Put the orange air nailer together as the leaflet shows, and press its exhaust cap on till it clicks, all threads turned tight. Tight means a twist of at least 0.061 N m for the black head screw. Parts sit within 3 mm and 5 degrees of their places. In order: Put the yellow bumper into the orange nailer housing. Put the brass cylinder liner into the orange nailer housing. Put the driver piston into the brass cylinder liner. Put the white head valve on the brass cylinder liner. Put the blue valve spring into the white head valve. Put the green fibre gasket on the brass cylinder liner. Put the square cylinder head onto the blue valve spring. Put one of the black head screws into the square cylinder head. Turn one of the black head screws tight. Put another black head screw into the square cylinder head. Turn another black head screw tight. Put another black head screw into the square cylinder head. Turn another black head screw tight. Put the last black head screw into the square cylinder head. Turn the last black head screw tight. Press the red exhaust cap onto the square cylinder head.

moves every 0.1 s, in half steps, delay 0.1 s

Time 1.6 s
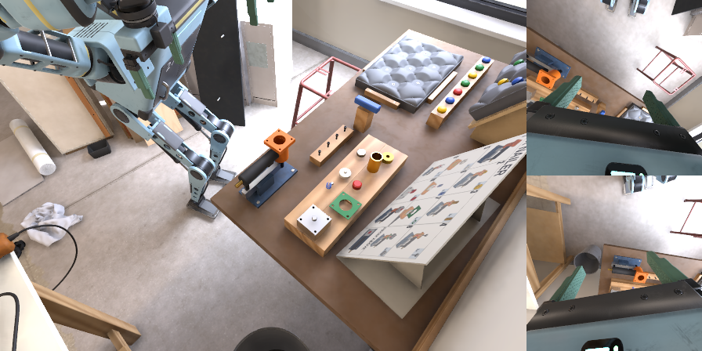C555 R436611391500600499537501593110e362570381 L489614463500600500535500594110e495581536

hold
B503498497
B509493490
B518487480
B527480470
B534473461
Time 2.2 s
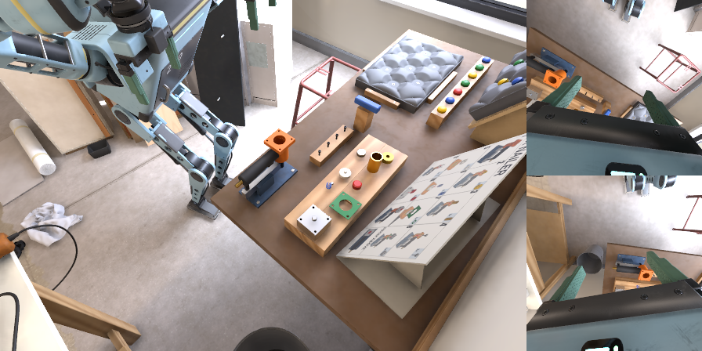C555 R435610384500600499541501591110e360570378 L491614454501600500539500592110e498581529

B539469455
B543466450
B545464448
B545463447
B543465449
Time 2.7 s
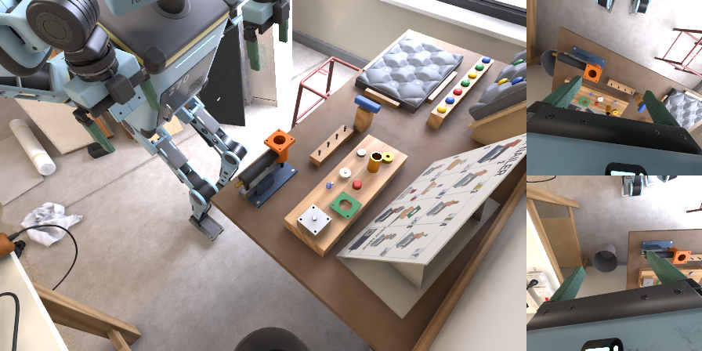C555 R426611352500600499556501583110e352570360 L494614410500600500555500583110e514581485

B540468453
B535472459
B529477467
B521484475
B513491485
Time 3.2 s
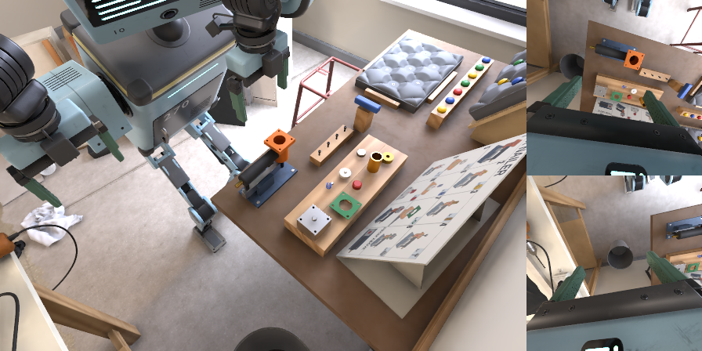C555 R414611325500600500569501573110e341570345 L490614372500600500568500574110e521581441

hold
hold
hold
hold
hold
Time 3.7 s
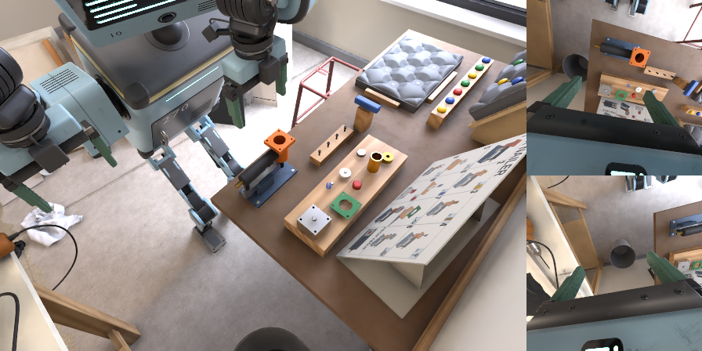C555 R412610324499600499570501572110e340570343 L489614370500600500569500573110e522581435

hold
hold
L523514506500496500460
L546530511500492500460
L568544515500488500460
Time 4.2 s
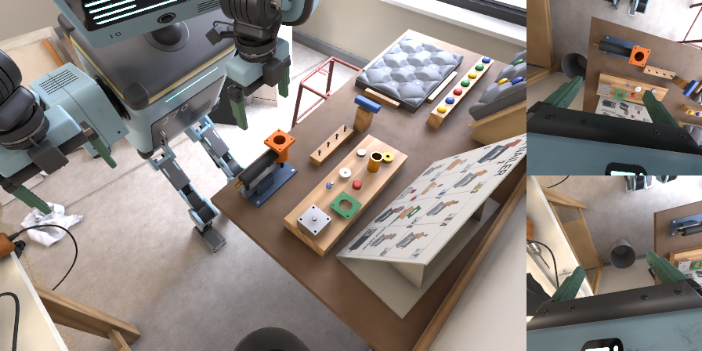C555 R412611323499600499570501572110e340570343 L492616370501600500567500574100e523582436

L580550520500486500460
L584552521500484500466
L586554520500484500500e540530542
L586554520500484500500e536530543
L587554521500484500500e533532540
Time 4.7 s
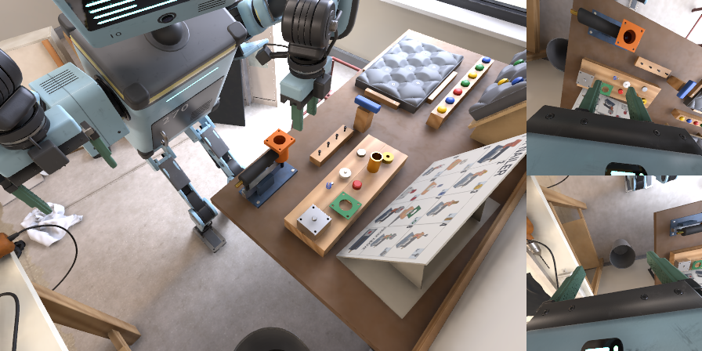C555 R412611323500600499570501572110e340570343 L514630375500600500556500583045e535590445

L587554521500484500500
L586554520500484500500
L586556520500484500500
L586554520500486500500
L586554520500484500500e516528526
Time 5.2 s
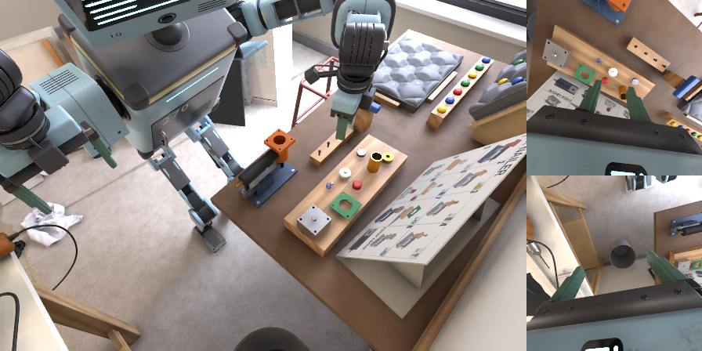C555 R412611323499600499570501572110e340570343 L538645381500600500543500590045e544600455

L586554520501484499500
L586554520501484499500
L586554520499484499500
L583554520499486499500
L576552518500486500500
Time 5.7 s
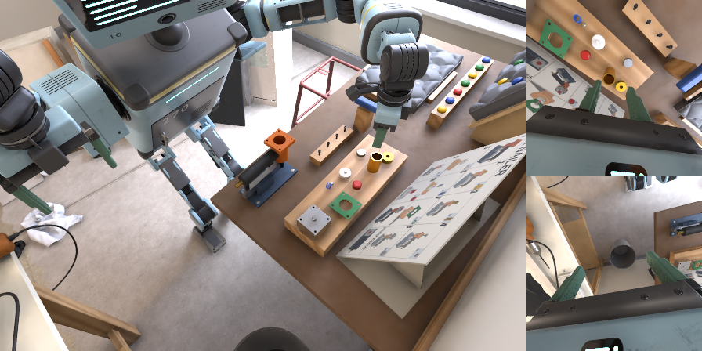C555 R412611323499600499570501572110e340570343 L561660386500600500530500596045e548609461

L556550512500490500500e504520501
L534548509499494499500
L514546503
L504544501
L499536499
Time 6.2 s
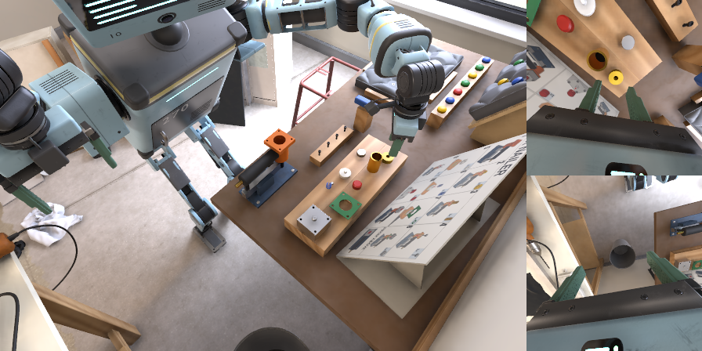C555 R412611323499600499570501572110e340570343 L572673389500600500523500597045e549615462

L499528499
L499516501
L500506500
hold
hold
hold
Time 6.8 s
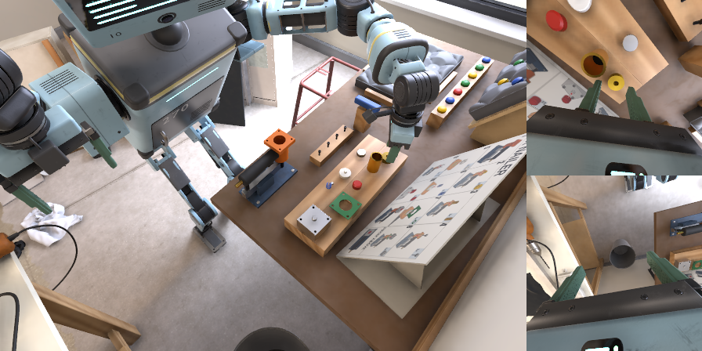C555 R412611323499600499570501572110e340570343 L572679389500600500523500597045e550619462

L499502501500506500500
L500506503500512500500
L500508503500518500500
L500510503500520500500
L500514503500516500500
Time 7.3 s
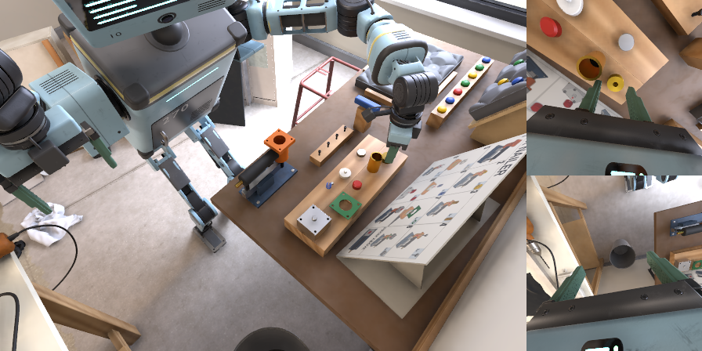C555 R412611323499600499570501572110e340570343 L572680389500600500533500594045e550619462

L500518503500510500500
L501520501500506500500
L501518501
L500510500
hold
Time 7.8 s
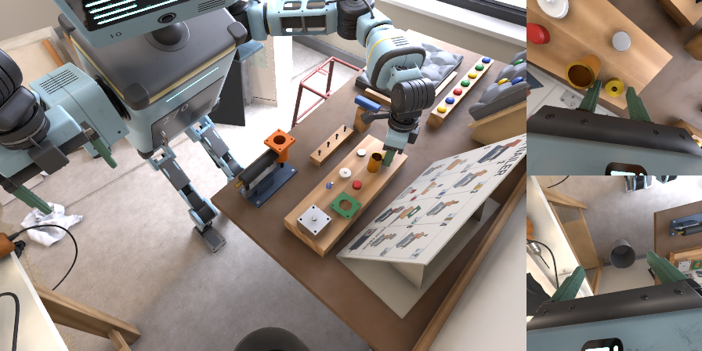C555 R412611323499600499570501572110e340570343 L572684389500600500540500592045e550622463

hold
L500500500500500500477
hold
hold
hold
hold
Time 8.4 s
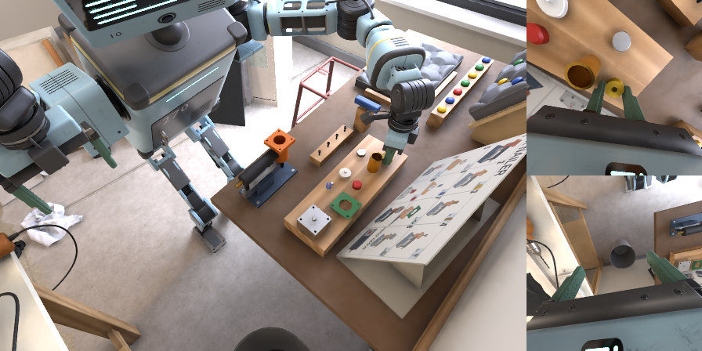C555 R412611323499600499570501572110e340570343 L572684389500600500540500592031e550622463

hold
L500474500e499480499
L500446500
L496422499
L486416500
L455430502503506500500
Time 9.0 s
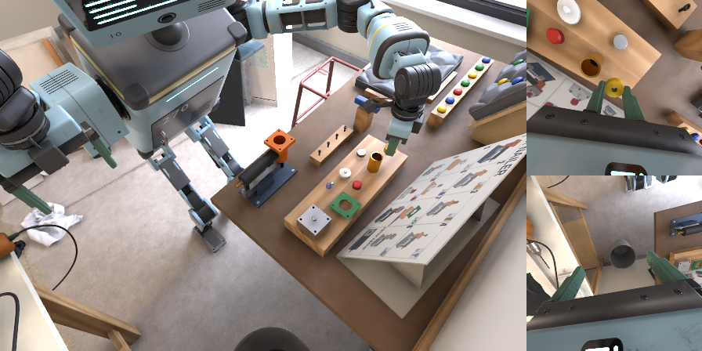C555 R412611323499600499570501572110e340570343 L571672389500600499540501592031e550617463

L421450501501512501500e495466515
L400466502500514500500
L394474502500514500500
L391478502501514501500
L390480501501514501500
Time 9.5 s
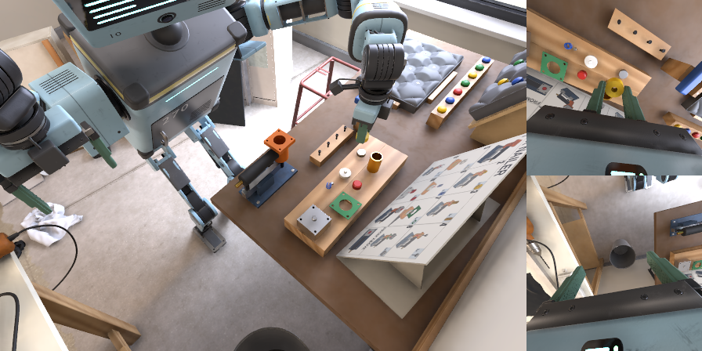C555 R412611323499600499570501572110e340570343 L548660390501600500550500587031e549609466

L391480499501514501500
L392478501500516503500e489474480
L391478502500516503500
L391480502501514501500
L392480501501514501500
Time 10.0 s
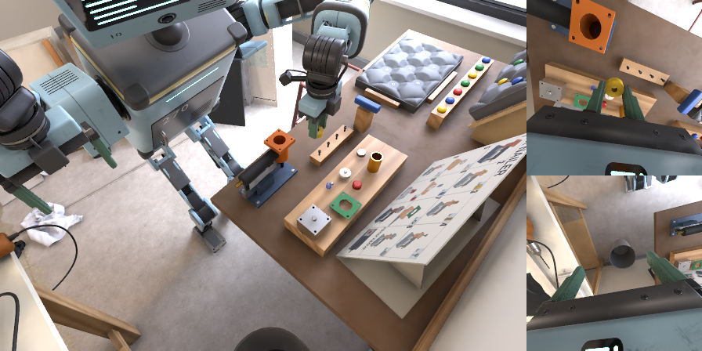C555 R412611323499600499570501572110e340570343 L518655390500600500561500579031e546603462

L398482501499514501500
L421498501499510501500e485484467
L448516500501506501500e489490474
L475520500501504501500e496502484
L493516501
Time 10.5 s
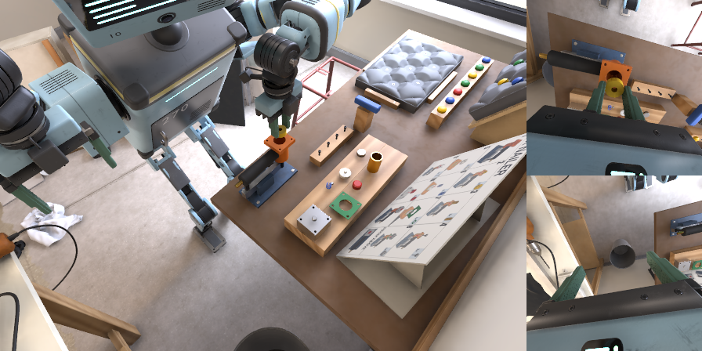C555 R412611323499600499570501572110e340570343 L497654391500600500569500573031e542598453

L500508500
hold
hold
hold
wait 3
L500514503
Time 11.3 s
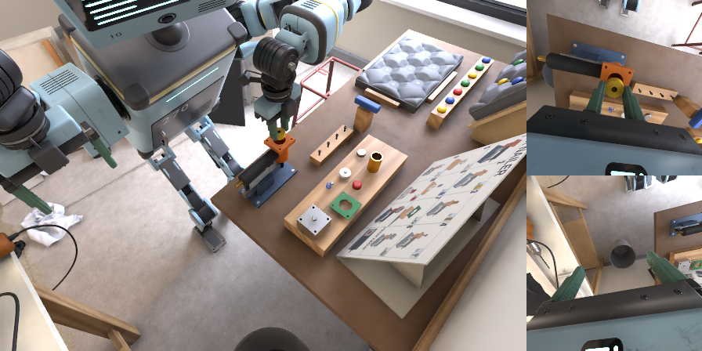C555 R412611323499600499570501572110e340570343 L497656390500600500569500573031e542599452

L500526503
L501524501
L500514500
L499510501
L499508501
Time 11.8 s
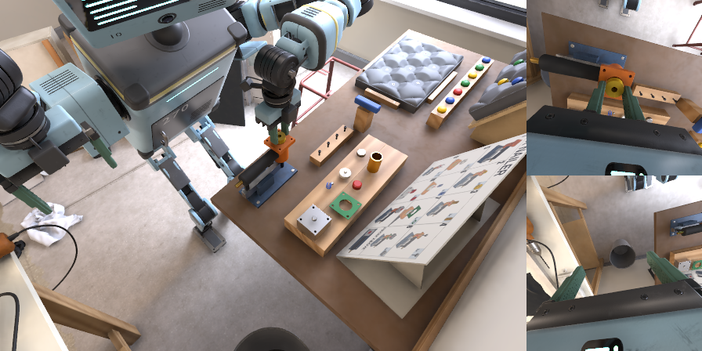C555 R412611323499600499570501572110e340570343 L497660391500600500569500573031e543602452

hold
hold
hold
L500504500
L500508500
hold
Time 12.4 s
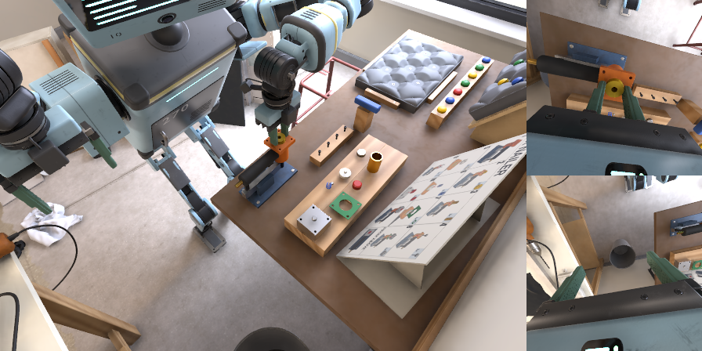C555 R412611323499600499570501572110e340570343 L497662391500600500569500573031e543602452

hold
hold
L500500500500500500511
hold
hold
hold
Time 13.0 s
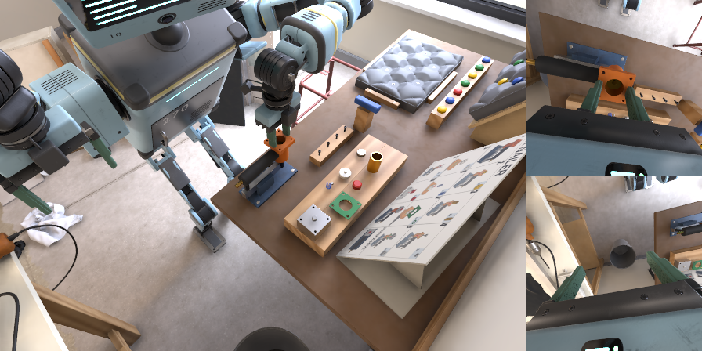C555 R412611323499600499570501572110e340570343 L497662391500600500569500573042e543603452

hold
hold
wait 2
L500488500
L504476499500500500503
L528470495
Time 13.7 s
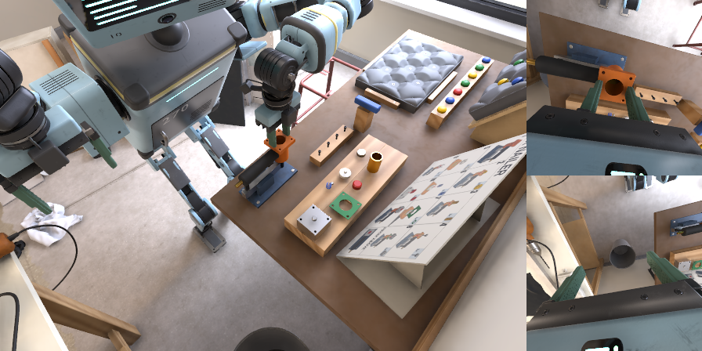C555 R412611323499600499570501572110e340570343 L497661391500600500569500573042e543602452

L558472491
L584486489e511502534
L599502488
L605514485
L605520485
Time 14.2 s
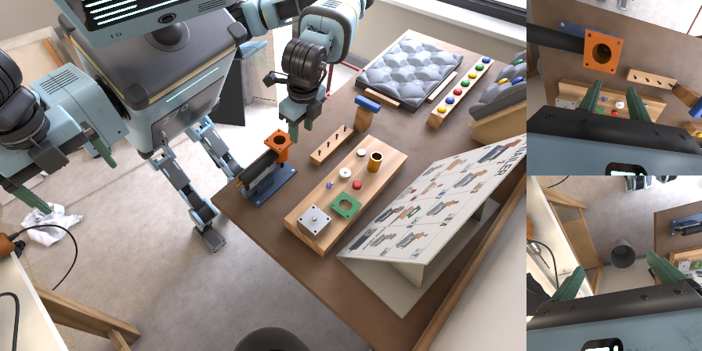C555 R412611323499600499570501572110e340570343 L514656389499600500569500573045e545603458

L604522486499500499500
L604522486e507520507
L604522486e504516501
L602522485e503518492
L596524485e502520487
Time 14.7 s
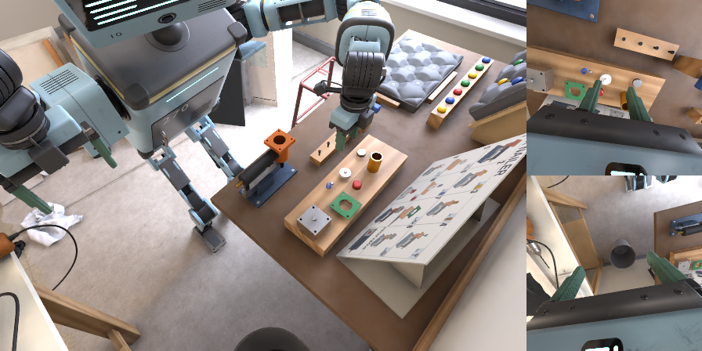C555 R412611323499600499570501572110e340570343 L542662385499600500569500573045e548609461

L584524486e499514482
L555528491e500516483
L527528496
L509518497
L501506499
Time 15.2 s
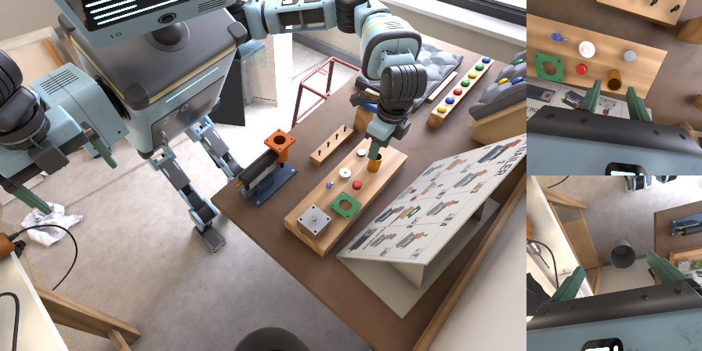C555 R412611323499600499570501572110e340570343 L560669382499600500569500573045e548614458

hold
hold
hold
L499510499
L499520499
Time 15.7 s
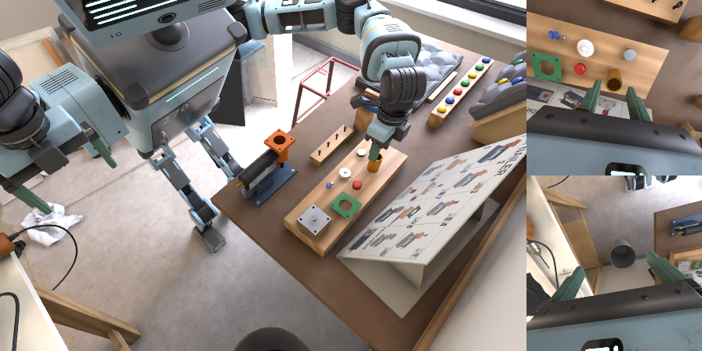C555 R412611323499600499570501572110e340570343 L561670382500600500569500573045e548615458

L499524499
L500520500
L500514500
hold
hold
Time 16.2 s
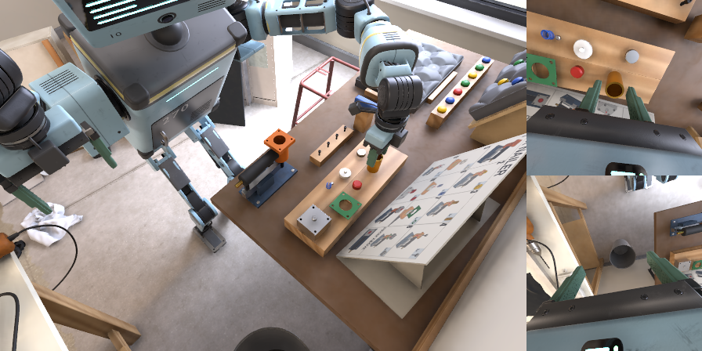C555 R412611323499600499570501572110e340570343 L560675382500600500569500573045e549617457

hold
L500498500500500500477
hold
L500500500
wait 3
L500490500
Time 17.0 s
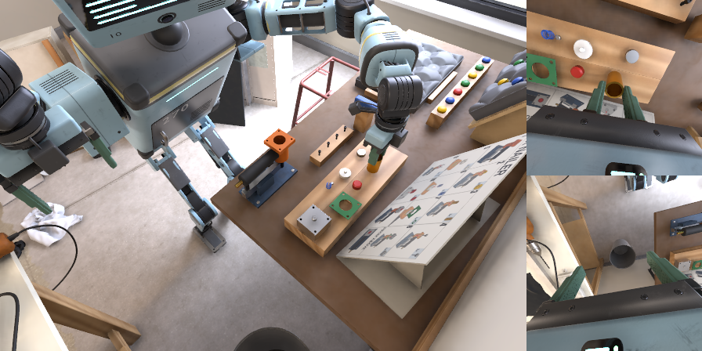C555 R412611323499600499570501572110e340570343 L560675382500600500569500573031e549617457

L497478500
L477458502
L452444508e497468511
L429440510e495460515
L412446513
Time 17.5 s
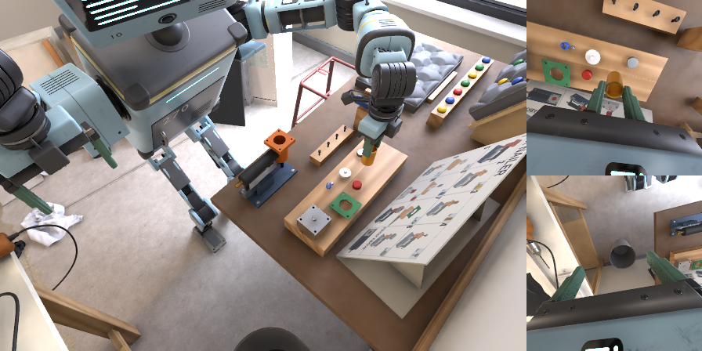C555 R412611323499600499570501572110e340570343 L553665383500600500569500573031e548613459

L404448512
L404452515
L404450515
L402450514e486460494
L401452512
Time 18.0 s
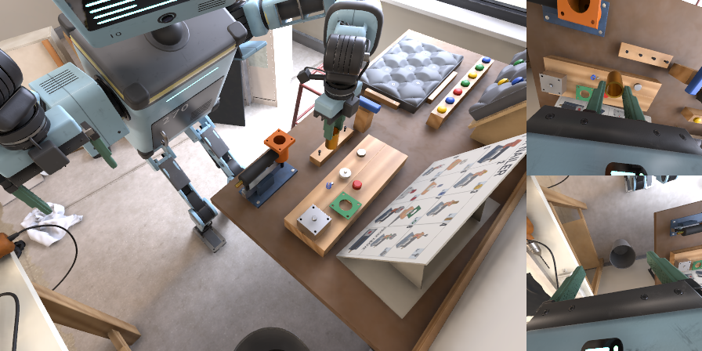C555 R412611323499600499570501572110e340570343 L528652387500600500569500573031e547604461

L401458512
L399468514
L404480515501500501500
L423502513e485480479
L449518508
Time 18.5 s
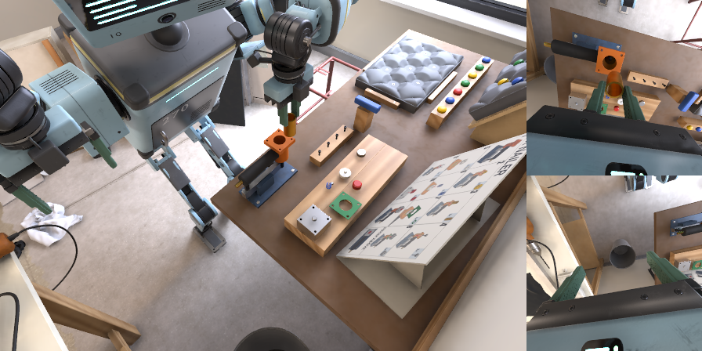C555 R412611323499600499570501572110e340570343 L502643391500600500569500573031e542595456

L474522502
L492516500
L500508500
hold
hold
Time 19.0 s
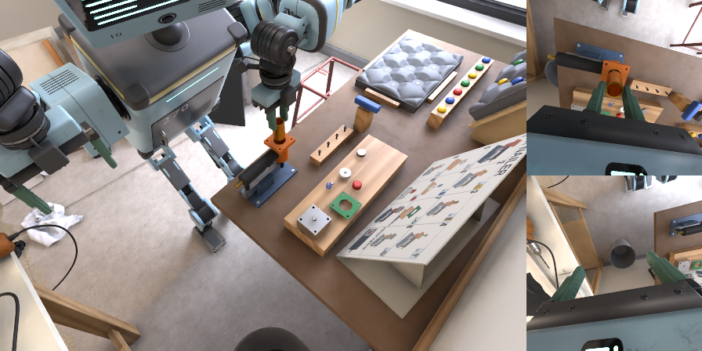C555 R412611323499600499570501572110e340570343 L497647391500600500569500573031e541595454

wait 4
L499508499
L500516497
L501516499
L500510500
L500508500
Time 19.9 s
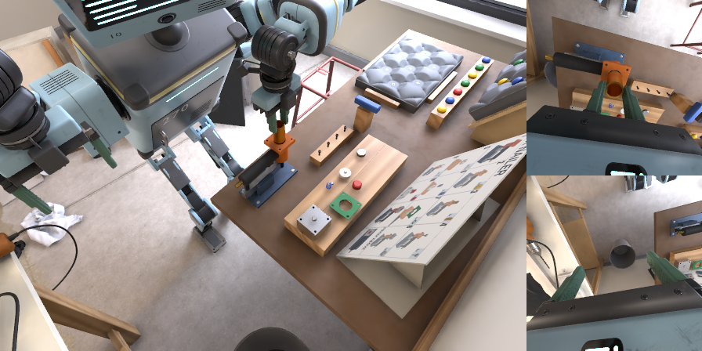C555 R412611323499600499570501572110e340570343 L497650391500600500569500573031e541596453

L500506500
L500504500
hold
hold
hold
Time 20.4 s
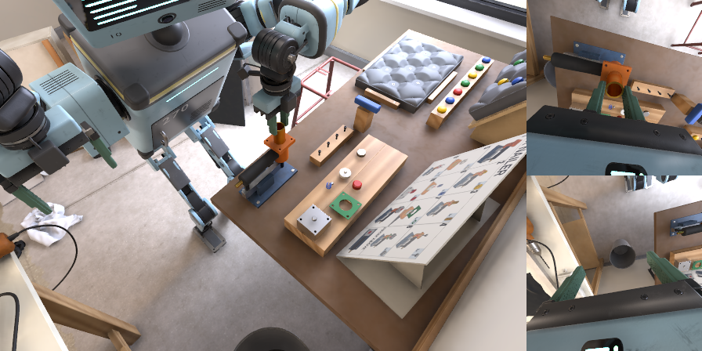C555 R412611323499600499570501572110e340570343 L497651391500600500569500573031e542597453

L500504500500484500500
L500510500500474500500
L500512500500494500500
L500508500500522500500
L500506500500536500500
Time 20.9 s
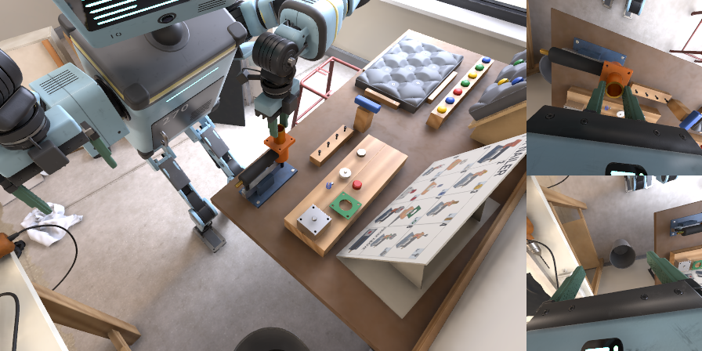C555 R412611323499600499570501572110e340570343 L497654391500600500564500577031e542597453

L500504500500532500500e501504499
L500504500500506500500
L500502500500480500500
L500500500500480500500
hold
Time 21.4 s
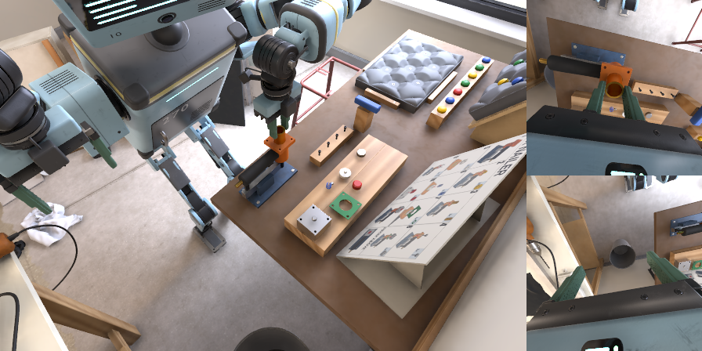C555 R412611323499600499570501572110e340570343 L497655391500600500570500572031e542599453

hold
L499508501
L499518501
L500524500
L500524500
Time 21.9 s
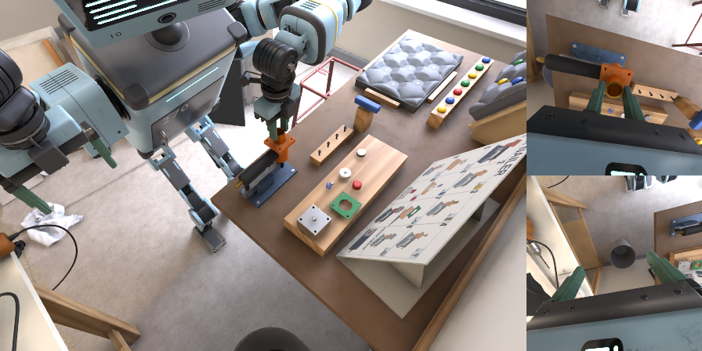C555 R412611323499600499570501572110e340570343 L497657391500600500569500573031e542599452

L500522500
L500518500
L500512500
hold
hold
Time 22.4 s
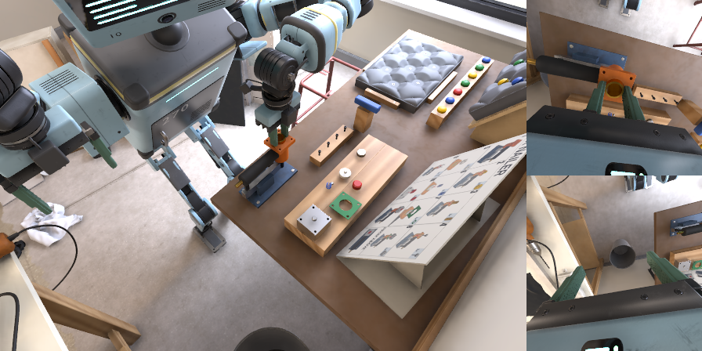C555 R412611323499600499570501572110e340570343 L497662391500600500569500573031e543602452

hold
L500498500500500500511
hold
L500500500
hold
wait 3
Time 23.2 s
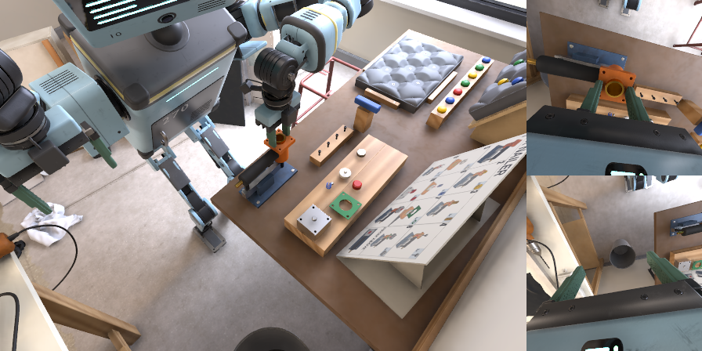C555 R412611323499600499570501572110e340570343 L497662391500600500569500573042e543602452

hold
L500484500
L506468500500500500496
L528464501
L557470504e508492537
L581488506e513504546
